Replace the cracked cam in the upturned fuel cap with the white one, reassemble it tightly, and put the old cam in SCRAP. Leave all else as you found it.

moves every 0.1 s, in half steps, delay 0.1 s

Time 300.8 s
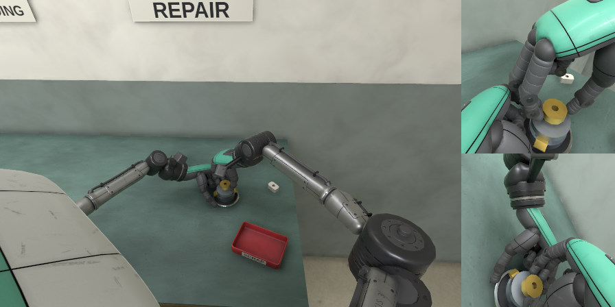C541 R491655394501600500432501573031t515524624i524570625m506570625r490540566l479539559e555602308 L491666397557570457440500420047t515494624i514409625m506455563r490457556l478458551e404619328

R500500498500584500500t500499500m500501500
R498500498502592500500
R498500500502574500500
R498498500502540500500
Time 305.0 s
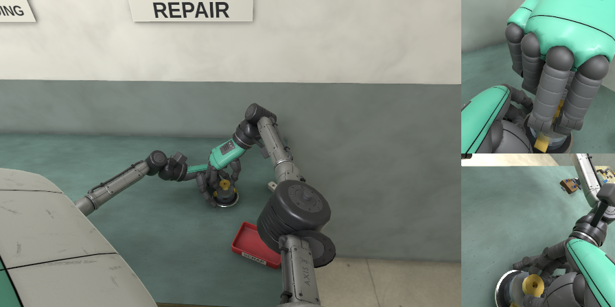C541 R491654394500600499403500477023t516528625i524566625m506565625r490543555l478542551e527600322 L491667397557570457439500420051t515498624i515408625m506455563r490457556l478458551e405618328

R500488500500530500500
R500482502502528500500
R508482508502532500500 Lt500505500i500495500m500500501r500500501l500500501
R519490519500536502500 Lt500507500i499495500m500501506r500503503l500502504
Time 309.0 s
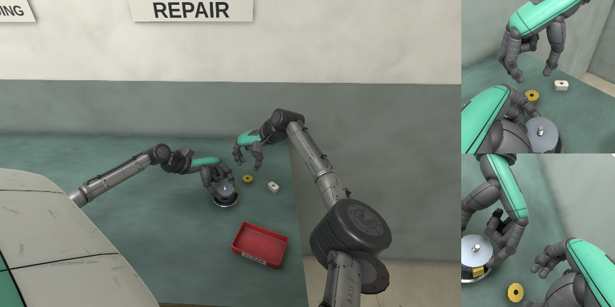C541 R508652411501600500422501563037t515520625i524572625m507573625r490541564l479538559e542602316 L493659395551577462440501420029t515484624i515425625m506456568r490460560l479461555e399615330

Ri499501500 Lm500500497r500499498l500499498
Rt500497500i499505501m499496498
Rt500487501i497516502m498483487
Rt500476500i495526500m499473469 Lm500499498r499499499l500499499
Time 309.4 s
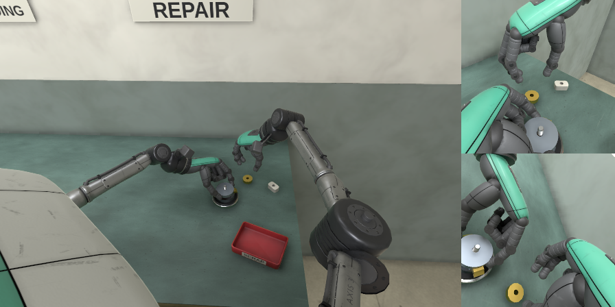C541 R508652411501600500422501563039t515519625i523576626m506570624r490541565l479539559e542602316 L493659395551577462440501420029t515484624i515425625m506456564r491460558l479460552e399615330

Rt500472498i493525498m500476460r500499501
Rt500479497i494517496m501488467
Lr500498499l500499499
Rm501499493
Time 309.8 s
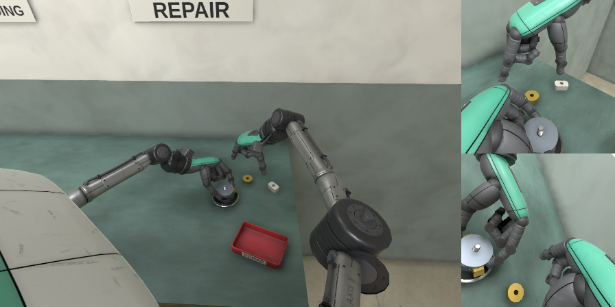C541 R508652411501600500422501563068t515490623i516603625m506543581r490540566l479539559e542602316 L493659395551577462440501420030t515484624i515425625m506455562r490459557l478459552e399615330

Rm501500495
hold
hold
hold
hold
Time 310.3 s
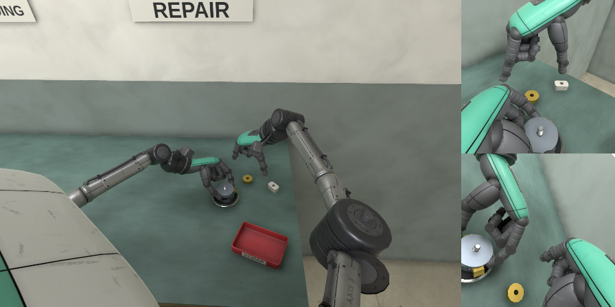C541 R508652411501600500422501563069t515488623i515601625m507543575r490540566l479539559e542602316 L493659395551577462440501420030t515484624i515425625m506455562r490457556l478458551e399615330

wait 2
Rt501506502i500499500 L500484498
R498500498498502502500t501514502i500494500e504494500 L500468498
R496498492496508508500t500517502i499490500e512496496 L500456500
R492496486492516516500t500513500i500492499 L494456502
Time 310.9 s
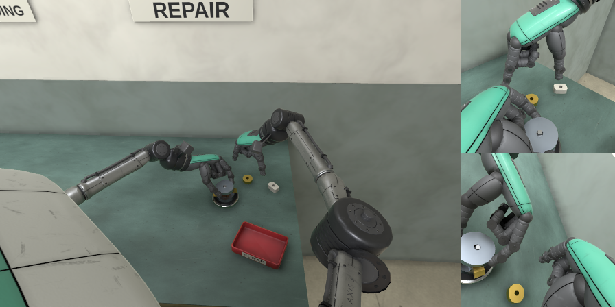C541 R508652411500600499423500564058t515497625i515596626m507543575r490540566l479539559e543601316 L493655395551577462440501420029t515484624i515425625m506455562r490457556l478458551e398614330

R489496482487522522500t500510499i500491499 L472462513
R487498478485526524500t500511500i500489500 L443480524
R485496478483528524500t500512500i500488500 L425488534
R485496478483528524500t500503500i500497500 L421494536e476488501
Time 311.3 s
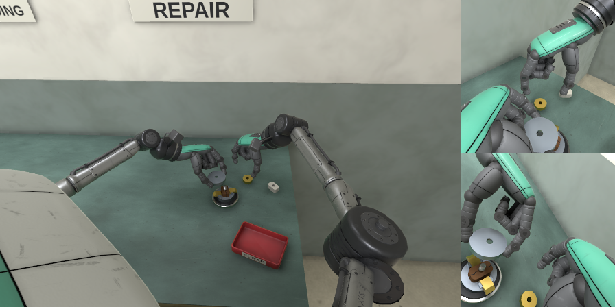C541 R505651407484598492435496576037t515511624i515583625m507543575r490540566l479539559e547603313 L486649398551577462440501420030t515484624i515425625m506455562r490457556l478458551e394611331

R485496478485528526500t500507499i500494499m500500498r500500498l500501499 L433496530
R487498478485528526500t500501500i500496500m499500500r500501500l500501500 L447498522
R487498476485528526500t500503500i500496500 L474500509
R487498476483526524500t500503500i500496500m500501500 L490500502t500483498
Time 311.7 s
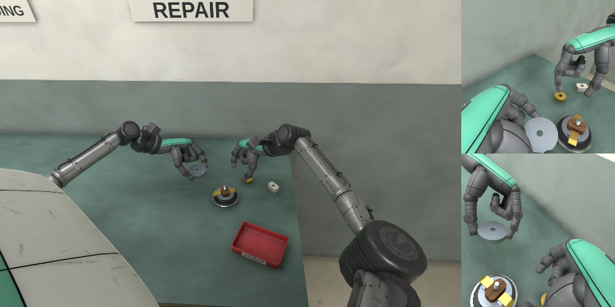C541 R501651402465593486453495588027t515518624i515576625m506543574r490540566l479539559e553606308 L473648405551577462440501420030t515484624i515425625m506455562r490457556l478458551e390610331

R487498476483526524500t500501500i500499500m500501500 L500498500500500502500
R487498478485526524500t500504500i500495500r500499499 L500498500
R491510482489522520500t500499500i500501500m500500501r500499500
R494518488492514512500
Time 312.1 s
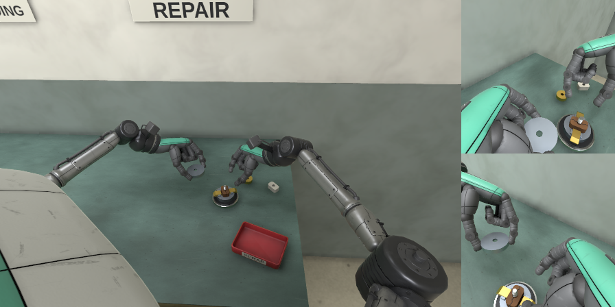C541 R497650397447584485471499596023t515520624i515573625m506544574r490540566l479540559e559609303 L472648405551577462440500420029t514484625i515425625m506455562r490457556l478458551e390609331

R496516494496506506500
hold
hold
hold
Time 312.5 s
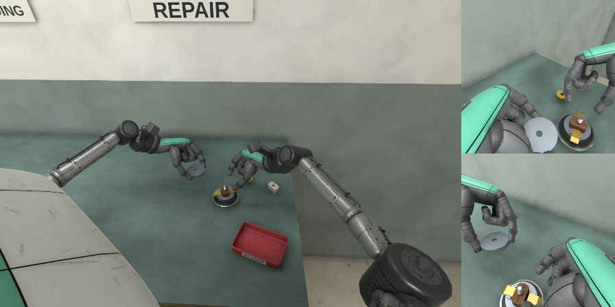C541 R497653396443581486475500597026t515518624i515575625m506544575r490540566l479540559e560611301 L472648405551577462440500420029t514484625i515425625m506455562r490457556l478458551e390609331

R490512494500502500500
R482524491500504498500e502500496
R480530489500506498500
R482524493t500501500i500499500
R482524493500502500500t500504500i500496500m500500499
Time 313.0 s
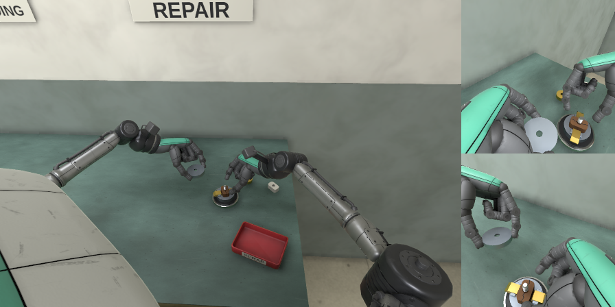C541 R494657395444582487478500597026t515518624i515575625m506544575r490540566l479540559e560611300 L472648405551578462440500420029t514484625i515425625m506455562r490457556l478458551e390609331

R484518496t500502500i500499500
R492512496t500504500i500496500
R498504498500502500500t500504500i500496500
Rm500500501
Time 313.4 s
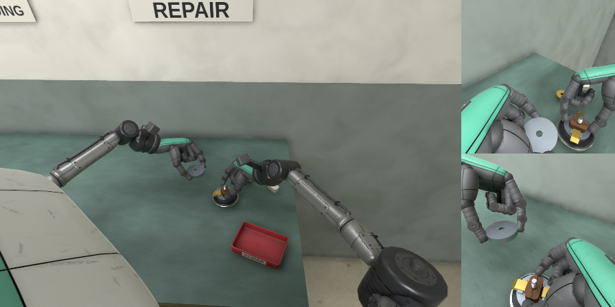C541 R491661394443581487479500598022t515521624i515573625m506544574r490540566l479540559e559613300 L472648405551577462440500420029t514484625i515425625m506455562r490457556l478458551e390609331

R500498500t500504500i500496500
Rt500499500i500496500
Rt500503499i500497499
Rt501509498i501492498m500500497r500501498l500500498
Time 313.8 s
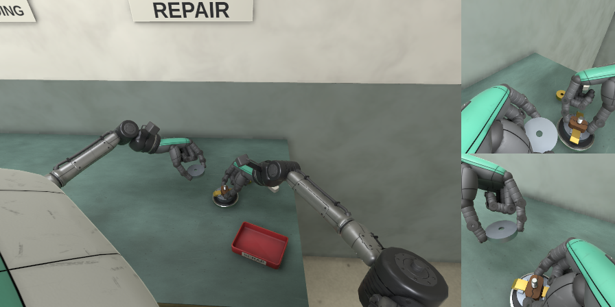C541 R491661394443581488479500598018t515524624i515569625m506544574r490540566l479540559e559613300 L472648405551578462440500420029t514484625i515425625m506455562r490457556l478458551e390609331

Rt501516496i501487496r500500497
R500496500t501516497i502487497m500500497l501500497
R500488500i502486497m500500497r500500497
R500478500m500500497r500500497l501501498
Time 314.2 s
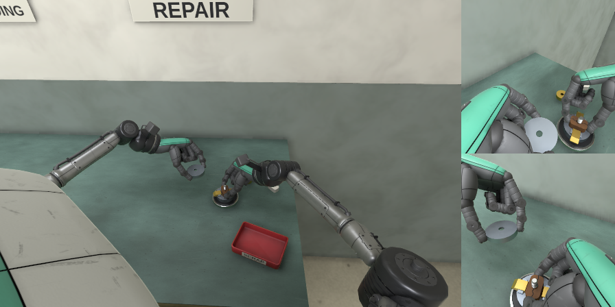C541 R491661394443581488479500598016t515525624i515568625m506544572r490540564l479540557e559613300 L472648405551578462440500420029t514484625i515425625m506455562r490457556l478458551e390609331

R500472500m500500497r500500497l500500498
R500470500m500500497r500500497l500500498
R500470500
R498474498m500500497r500501497l500501498 Lt502483497
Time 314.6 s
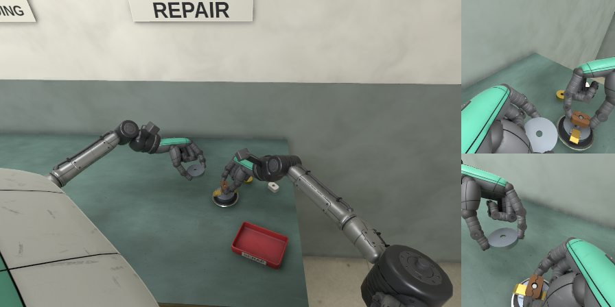C541 R491656394443582488480500598016t515525624i516568625m506544568r490540560l479540555e560611300 L472648405551578462440500420029t514484625i515425625m506455562r490457556l478458551e390609331

R498484498
Rm500500497l500501498
hold
Rm500501498r499501499l500501498
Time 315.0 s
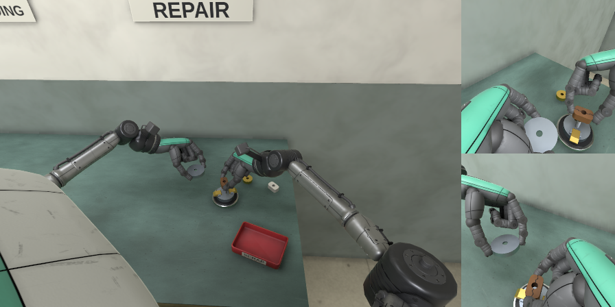C541 R491652394443582488480500598016t515525624i516568625m506544565r490541558l479541553e561609300 L472648405551578462440500420029t514484624i515425625m506455562r490457556l478458551e390609331

R502498498
R504486488500498498500
R511476474502494494500r500502499
R526480447504490488500
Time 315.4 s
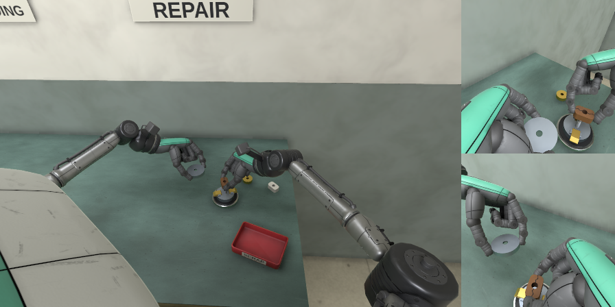C541 R491651392444582488479500598016t515525624i516568625m506545563r490542557l478542551e563608298 L472648405551577462440500420029t515484624i515425625m506455562r490457556l478458551e390609331

R536494421506486484500e554476446
R543502405507482480500e558472434
R545502403507482480500
R545504403505482480500
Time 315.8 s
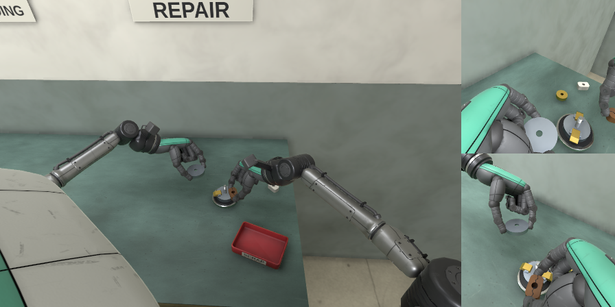C541 R498650379454588487470499595016t515525624i516568625m506545563r490543556l478542551e571604289 L473648405551577462440500420029t515484624i515425625m506455562r490457556l478458551e390609331

R543506405505482480500
R539510413505482482500
R532518427504486486500
R519530457502490490500
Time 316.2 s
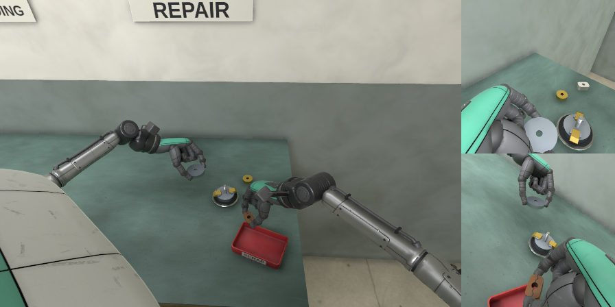C541 R507651359468594486459499591016t515525624i516568625m506545563r490543556l478542551e580599274 L472648405551577462440500420029t515484624i515425625m506455562r490457556l478458551e390609331

R509536482
R502526498
hold
hold
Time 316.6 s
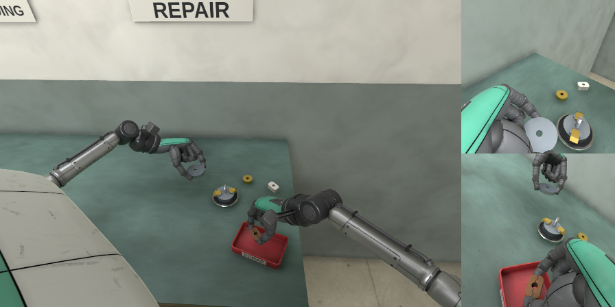C541 R510657354473595486455500589016t515525624i516568625m506545563r490543556l478542551e581599269 L472648405551577462440500420029t515484624i515425625m506455562r490457556l478458551e390609331

hold
hold
R500514498500498500500
R502528496500494500500
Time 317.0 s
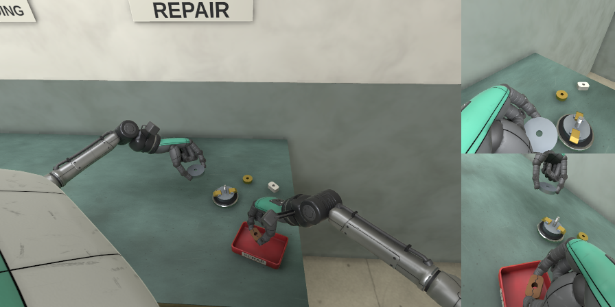C541 R510657354473595486455500589016t515525624i516568625m506545563r490543556l478542551e581599269 L472648405551578462440500420029t515484624i515425625m506455562r490457556l478458551e390609331

R502534496
R502528500
R502518500
hold
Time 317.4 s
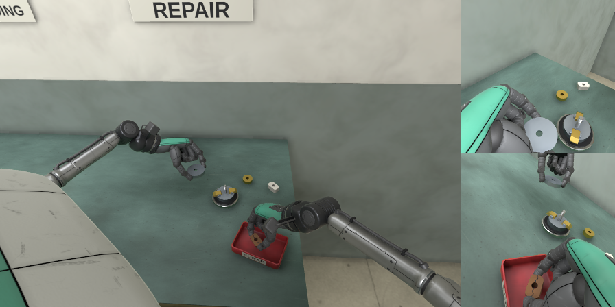C541 R510664353473595485453500588016t515525624i516568625m506545563r490543556l478542551e580601270 L472648405551578462440500420029t515484624i515425625m506455562r490457556l478458551e390609331

hold
hold
R500502500
R500506500
R498510498
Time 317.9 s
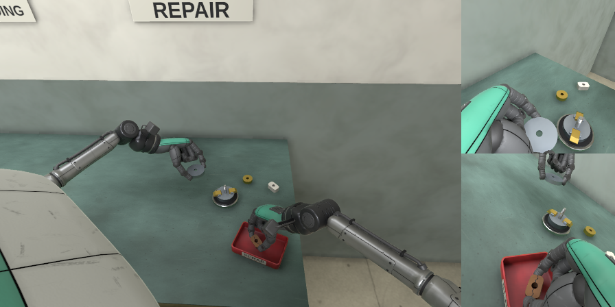C541 R511665353473595485453500588016t515525624i516568625m506545563r490543556l478542551e580601270 L472648405551578462440500420029t515484624i515425625m506455562r490457556l478458551e390609331

R500512498
R500512500
R500512500
R500498498
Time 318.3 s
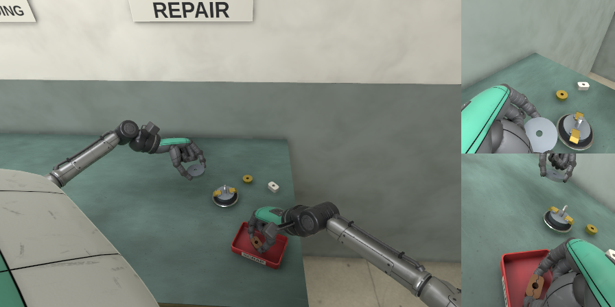C541 R511667353473595485453500588016t515525624i516568625m506545563r490543556l478542551e580602270 L472648405551578462440500420029t515484624i515425625m506455562r490457556l478458551e390609331

R500494498500500500500
hold
Rt502514496
hold
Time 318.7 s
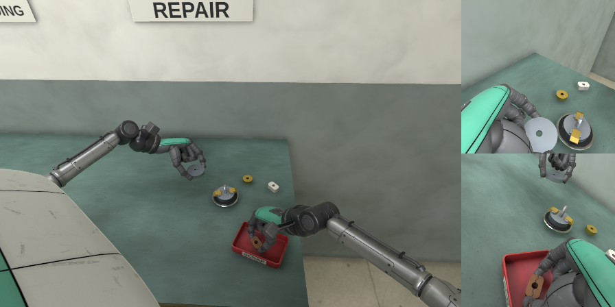C541 R511666353473595486453500588016t515525624i516568625m506545563r490543556l478542551e580601270 L472648405551577462440500420029t515484624i515425625m506455562r490457556l478458551e390609331

hold
Rt501509498i501491498
R500500500500502500500t500501500i500498500
Rt499499500i500501500
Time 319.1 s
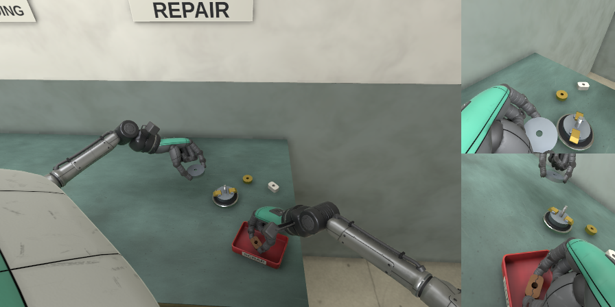C541 R511666353473595486453500588017t516525624i516568625m506545563r490543556l478542551e580601270 L472648405551578462440500420029t515484624i515425625m506455562r490457556l478458551e390609331

Rt499499500i500502500
Rt500498500i500502500
R500496500t500498500i500502500
R498480500t500497500i500502500
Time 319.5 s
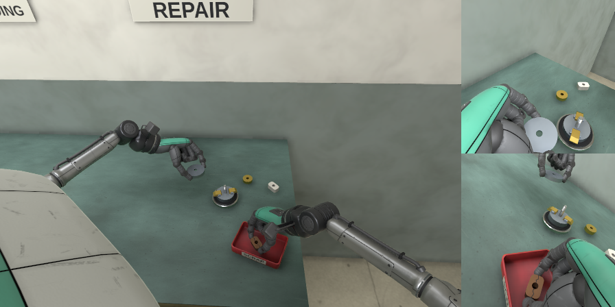C541 R511666353473595486454500589020t516523624i515571626m506545563r490543556l478542551e580601270 L472648405551578462440500420029t515484624i515425625m506455562r490457556l478458551e390609331

R498462500500498500500m500499504r500499502l500499501
R500446500t500496500i500503500m500500506r500500504l501498505
R504442506m500500506r500499504l500498504
R515458538502496498500m500500506r500497505l501499506
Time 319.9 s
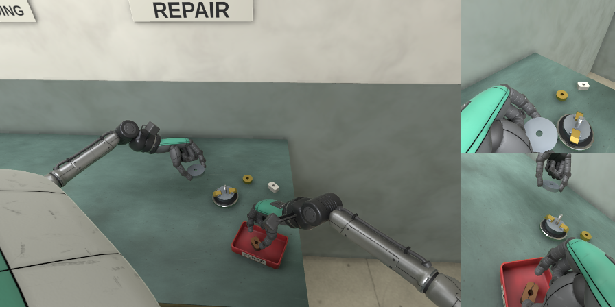C541 R511658354473595486453500588025t515520624i515574626m506544567r490543559l478540553e581600269 L472648405551578462440500420029t515484624i515425625m506455562r490457556l478458551e390609331

R528478573502492498500m500499505r500497504l500499504
R535490593502490496500m500499504r500498504l501499504
R537496599502490496500r500500502l500500502
R537498599504492494500m500500501r500500502e462514573
